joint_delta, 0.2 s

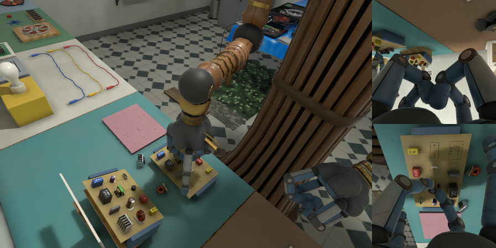R joints -18 6 -11 93 0 -102 65, 499 -17 89, -2 -4 -100, 81 -59 1, 12, tips 0 -16 178, 116 0 177, -1 15 178, -115 0 177. L joints -32 -48 23 122 29 -27 -60, 397 274 138, 73 -26 -63, -18 82 -54, 1, tips 0 8 97, 5 -5 107, 0 -13 125, -9 4 119. Torso joints 614. Base. Camera 756 315 652, -42 -58 -70, -84 53 6

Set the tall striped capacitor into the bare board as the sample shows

R493503495476507527504488t500506497i500500500m500490495 L500500499500500500500499t500503565i502504421m501504400r500494405
